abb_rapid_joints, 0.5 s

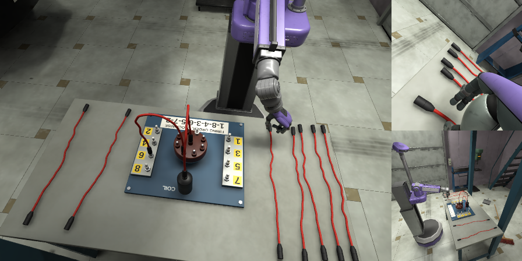R joints 0 74 9 31 -72 -97, 520 88 54, 4 -13 -99, 6 99 -13, 28, tips 15 26 122, 23 69 123, 6 69 123, -9 32 78, -18 33 70. Torso joints 715. Base. Camera 1114 -183 823, -57 -5 -82, -12 99 2
MoveAbsJ [-0.3,74.1,8.7,31.0,-72.3,-96.7], vmax, fine, tool0;
g_MoveTo 27.6;
Set_thumb [14.6,26.2,122.2];
Set_index [23.3,68.7,123.3];
Set_middle [6.1,68.9,123.3];
Set_ring [-8.8,31.5,78.3];
Set_little [-18.4,32.7,70.0];
Set_torso [714.7];
Set_base [0.0,0.0,0.0];

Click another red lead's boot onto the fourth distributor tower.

MoveAbsJ [0.3,72.4,10.0,35.2,-75.5,-100.5], vmax, fine, tool0;
Set_thumb [14.3,26.4,121.9];
Set_index [23.7,69.2,123.2];
Set_ring [-8.9,31.5,77.6];
Set_little [-18.3,32.9,69.9];
Set_base [0.0,-0.1,0.0];
